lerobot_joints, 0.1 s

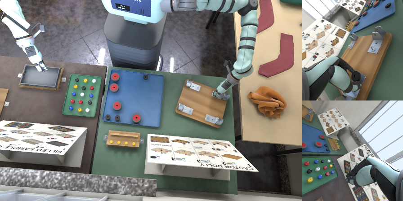R joints 48 103 -43 123 105 -35 13, 469 -298 219, 14 10 -98, 81 57 17, 0, tips 12 34 104, 18 42 105, 4 41 105. L joints -36 73 23 103 118 -50 -35, 308 521 38, -2 0 -100, -89 46 2, 15, tips 12 -20 104, 13 -59 105, 6 -36 62. Torso joints 209. Base. Camera 794 206 1065, -33 -2 -94, -22 97 6
{"right_j1.pos": 47.5, "right_j2.pos": 103.4, "right_j3.pos": -42.7, "right_j4.pos": 123.4, "right_j5.pos": 104.7, "right_j6.pos": -35.4, "right_j7.pos": 13.0, "right_grip.pos": 0, "right_thumb_x.pos": 12.4, "right_thumb_y.pos": 33.8, "right_thumb_z.pos": 104.4, "right_index_x.pos": 17.8, "right_index_y.pos": 41.8, "right_index_z.pos": 105.4, "right_middle_x.pos": 3.5, "right_middle_y.pos": 41.0, "right_middle_z.pos": 104.9, "left_j1.pos": -36.4, "left_j2.pos": 72.6, "left_j3.pos": 23.0, "left_j4.pos": 103.1, "left_j5.pos": 118.1, "left_j6.pos": -50.5, "left_j7.pos": -34.9, "left_grip.pos": 19, "left_thumb_x.pos": 12.4, "left_thumb_y.pos": -19.7, "left_thumb_z.pos": 104.1, "left_index_x.pos": 12.8, "left_index_y.pos": -58.5, "left_index_z.pos": 105.2, "left_middle_x.pos": 5.6, "left_middle_y.pos": -36.4, "left_middle_z.pos": 61.8, "t1.pos": 208.8, "forward.pos": 0.0, "left.pos": 0.0, "turn_left.pos": 0.0}

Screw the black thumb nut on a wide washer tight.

{"right_j1.pos": 47.6, "right_j2.pos": 103.2, "right_j3.pos": -42.8, "right_j4.pos": 123.4, "right_j5.pos": 104.3, "right_j6.pos": -35.7, "right_j7.pos": 13.4, "right_grip.pos": 0, "right_thumb_x.pos": 12.8, "right_thumb_y.pos": 37.7, "right_thumb_z.pos": 103.2, "right_index_x.pos": 17.5, "right_index_y.pos": 39.2, "right_index_z.pos": 104.8, "right_middle_x.pos": 3.6, "right_middle_y.pos": 40.4, "right_middle_z.pos": 104.6, "left_j1.pos": -37.0, "left_j2.pos": 70.9, "left_j3.pos": 24.1, "left_j4.pos": 104.7, "left_j5.pos": 113.7, "left_j6.pos": -48.8, "left_j7.pos": -29.7, "left_grip.pos": 14, "left_thumb_x.pos": 12.4, "left_thumb_y.pos": -23.7, "left_thumb_z.pos": 104.1, "left_index_x.pos": 12.8, "left_index_y.pos": -59.5, "left_index_z.pos": 105.2, "left_middle_x.pos": 5.6, "left_middle_y.pos": -36.3, "left_middle_z.pos": 62.2, "t1.pos": 209.3, "forward.pos": -0.1, "left.pos": 0.0, "turn_left.pos": 0.0}
